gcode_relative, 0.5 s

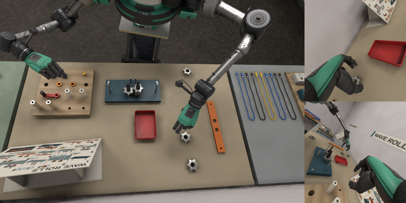R 446 -313 217, 17 48 -86, 29 81 51, 19, tips 15 23 124, 15 71 126, 6 43 74, -10 40 66, -22 39 60. L 544 248 119, 0 1 -100, -93 36 1, 60, tips 15 -10 124, 24 -85 125, 6 -84 125, -10 -41 66, -21 -39 60. Base. Camera 817 74 924, -41 3 -91, -13 99 9

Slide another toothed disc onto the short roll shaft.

T1 G91 G1 X0.0 Y0.0 Z0.0 A0.0 B0.0 C0.0 S18.8
T2 G91 G1 X35.7 Y49.5 Z-54.1 A-0.6 B0.0 C-5.1 S60.1
